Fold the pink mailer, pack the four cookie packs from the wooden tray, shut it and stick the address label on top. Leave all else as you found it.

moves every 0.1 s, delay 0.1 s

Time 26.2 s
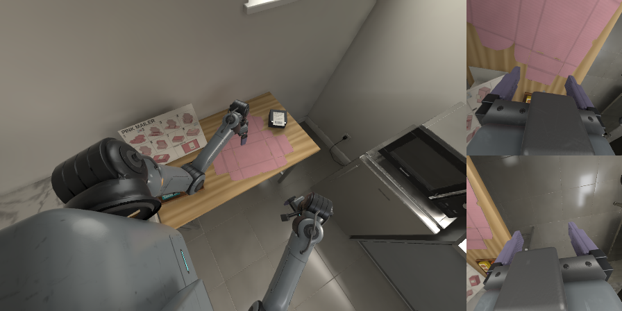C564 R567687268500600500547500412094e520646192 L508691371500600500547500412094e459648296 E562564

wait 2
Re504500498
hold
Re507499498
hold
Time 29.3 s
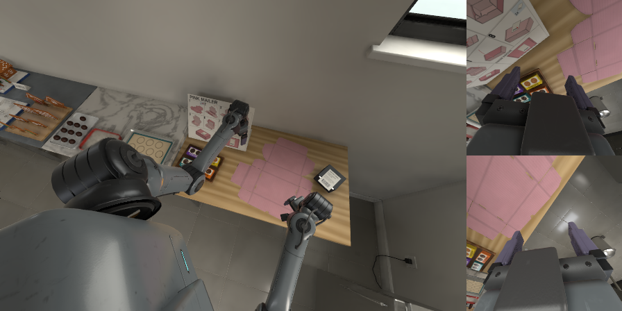C564 R567687268500600500547500412094e524645191 L508691371500600500547500412094e459648296 E562564

B542475578
B541476575
B540478572
B538479568
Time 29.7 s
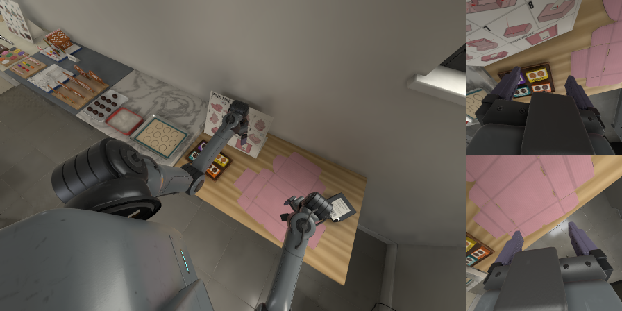C565 R567687268500600500547500412094e524645191 L508691371500600500547500412094e459648296 E562564

B535480564
B532481559
B528482553
B525484548
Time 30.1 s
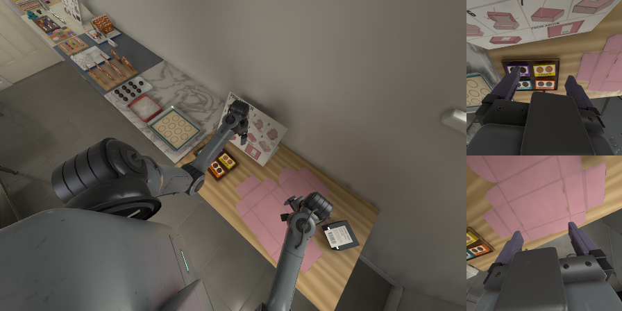C564 R567687268500600500547500412094e524645191 L508691371500600500547500412094e459648296 E562564

B522486542
B519489535
B515491528
B511493521
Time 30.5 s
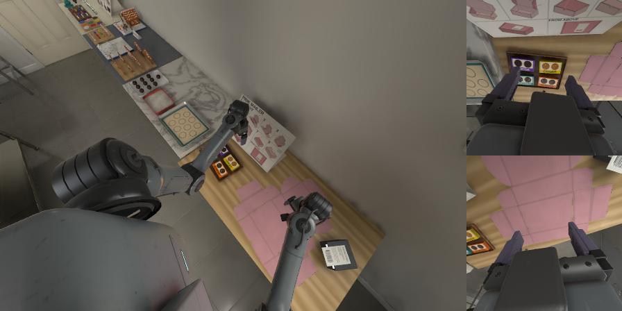C564 R567687268500600500547500412094e523645190 L508691371500600500547500412094e459648296 E562564

B507495514
B504497506
hold
hold
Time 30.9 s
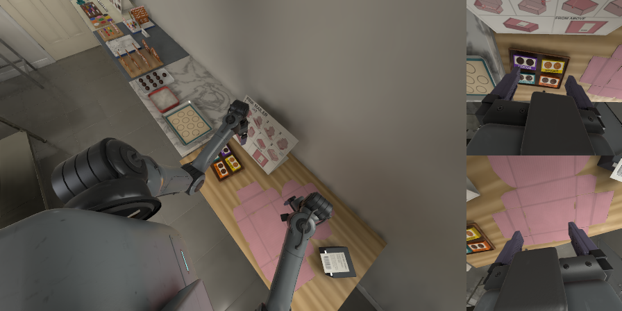C564 R567687268500600500547500412094e524645191 L508691371500600500547500412094e459648296 E562564

hold
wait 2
E496500
E478502
E448506
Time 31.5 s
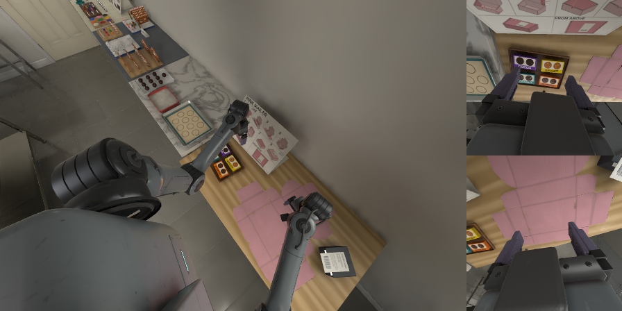C565 R566687269500600500548500412094e524645191 L507691371500600500548500412094e458648295 E561564

E414509
E387512
E373513
E375513
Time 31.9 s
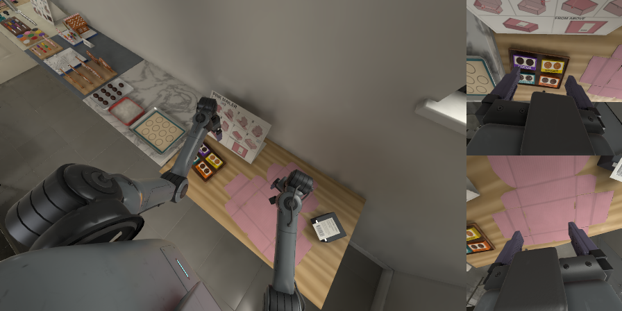C567 R548687291500600500577500436094e537645204 L455690365500600500577500436094e438647276 E539566

E393512
E424508
hold
hold
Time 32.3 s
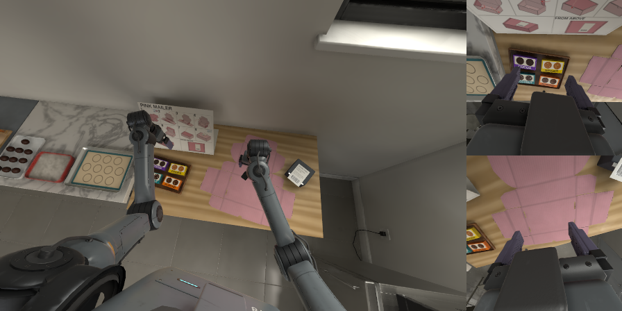C569 R518686307500600500597500475094e546644223 L402689333500600500597500476094e425646246 E514569

hold
hold
hold
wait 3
L501499502501500501500
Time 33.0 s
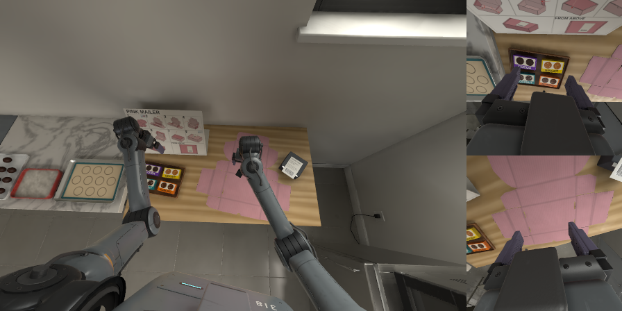C570 R515686308500600500598500479094e547644225 L399689330500600500598500479094e425646243 E512569

L503496506501501502500
L506494511502501504500
L509491515504501505500
L513489518505502506500
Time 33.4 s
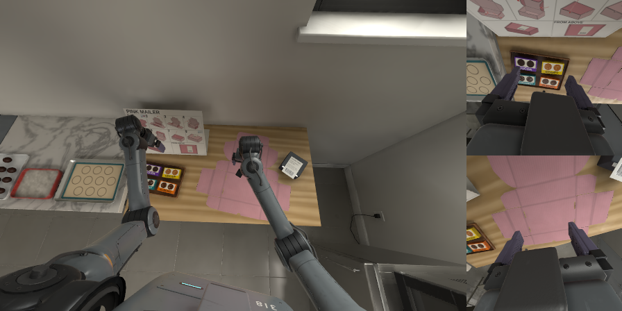C570 R515686308500600500598500479094e547644225 L401687333495600503597505478094e423646244 E512569

L518488521506503508500
L523487523508503509500
L528487523509504508500
L534487522510505507500
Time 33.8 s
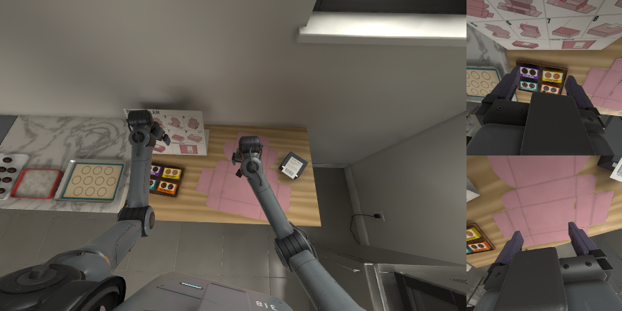C570 R515686308500600500598500479094e547644225 L410682342484598514595520475094e419644246 E512569

L540489520511506507500
L546493515511507506500
L551497509511508505500
L554503502510509503500
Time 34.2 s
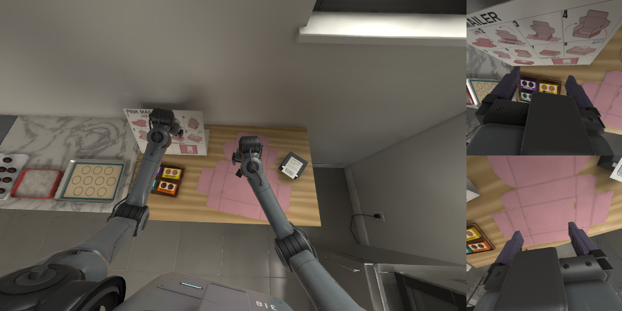C570 R515686308500600500598500479094e547644225 L429678350476592531589534471094e414643248 E512569

L556509493509510501500e487495502
L557515483508510500500e483494503
L561524471506512498500e482493503
L556529462503513497500e485494502
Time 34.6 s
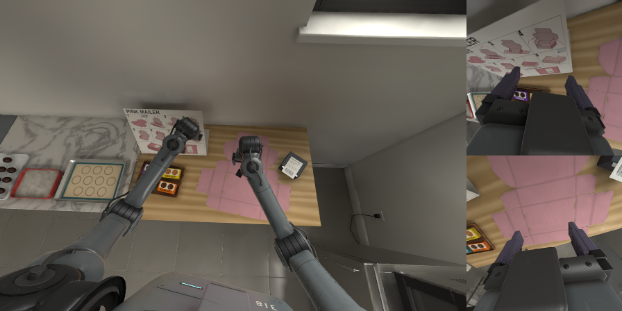C570 R515686308500600500598500479094e547644225 L453683345479586547584540463094e408640250 E512569

L550525461501515496500e486492504
L547520460500520495500e484489509
L543515458498526495500e482484515
L533514452494528496500e482481518
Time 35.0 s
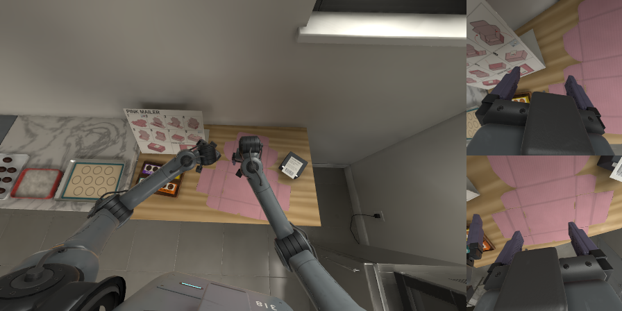C570 R515686308500600500598500479094e547644225 L475693328498586551573537442094e400634255 E512569

L517516446490526498500e483480518
L500518443486523501500e483480517
L484518442484519504500e485480514
L473516445483515506500e486480512
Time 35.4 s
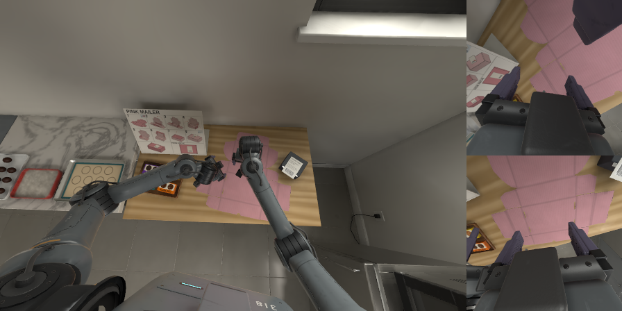C570 R515686307500600500598500479094e547644225 L481699307514592538550526417094e394627261 E512569

L467514450484511507500e488482511
L465510457485508508500e490485509
L466506464487506508500e493487507
L470502473490504508500e494489505
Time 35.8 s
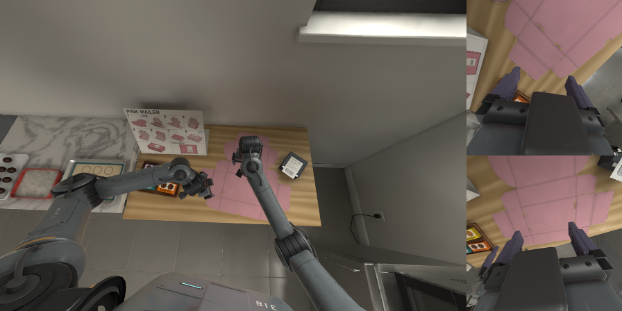C570 R515686307500600500598500479094e547644225 L466706282508599510531507405094e387618265 E512569

L476501481492503506500e496492504
L485500488495502504500
L494500495498501502500
hold
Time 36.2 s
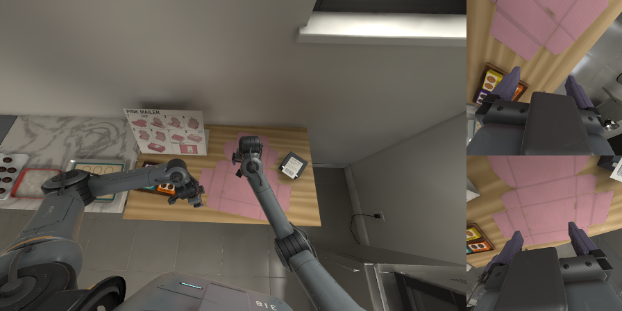C570 R515686308500600500598500479094e547644225 L456706274500600501527501404094e386616266 E512569

hold
hold
hold
R502499502501499499500
R505497508505498497500
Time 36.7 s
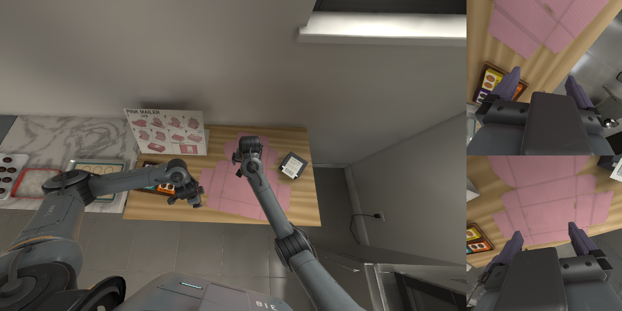C570 R515686308501600500598500480094e547644225 L457707274500600500527500404094e386616266 E512569

R510495515509496494500
R513492522513493491500
R514489527517490489500
R513486528519487488500
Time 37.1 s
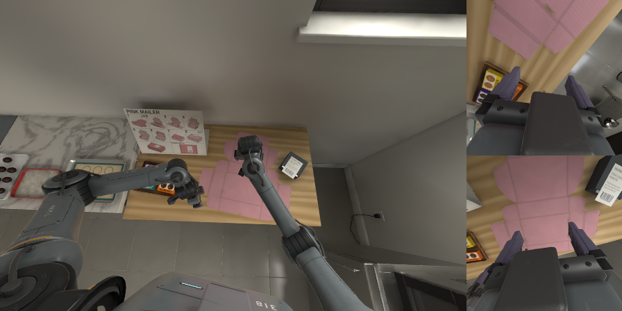C570 R520683315510598517599492487094e553643227 L457707274500600500527500404094e386616266 E512569

R510485526520484489500
R505488522520480490500e543492503
R500493513518477491500e550488503
R498501501515473493500e554483504
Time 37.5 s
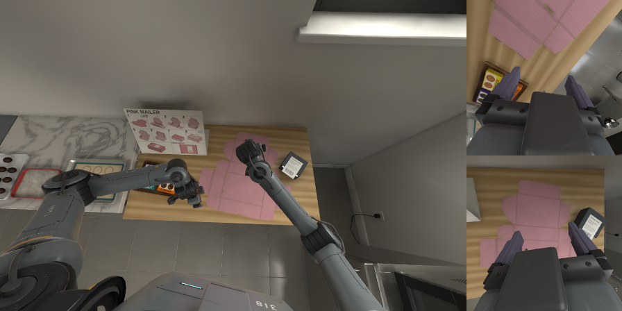C570 R523677326517584552596473512094e574639230 L457707274500600500527500404094e386616266 E512569

R499512485509473495500e552480501 L500500500
R503523470502473496500e550477498
R512532455494475497500e549474496
R523538442488478497500e546473493
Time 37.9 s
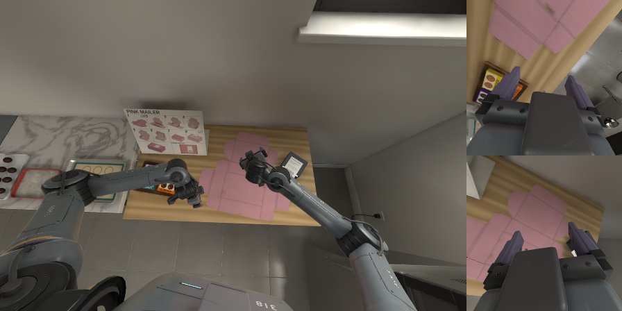C570 R525686314499581559582466547094e597628230 L456707274500600500527500404094e386616266 E512569

R534540431483481497500e543472490
R543538424479486497500e538472488
R549532423477491496500e533472488
R549524425477494496500e527474488
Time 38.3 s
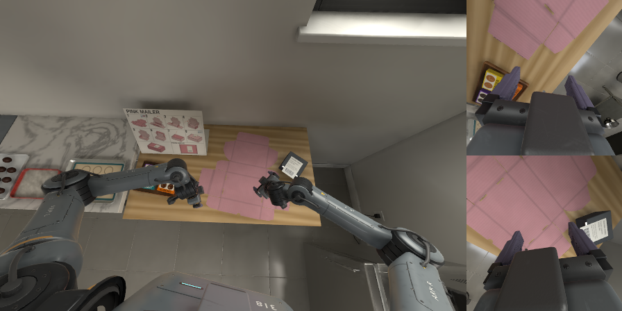C570 R543702282493594533567480572094e614615225 L457706274500600500527500404094e386616266 E512569

R547515430478497495500e522478489
R542509440481499495500e517482490
R533504453485500496500e513486492
R522501467489501497500e508491495
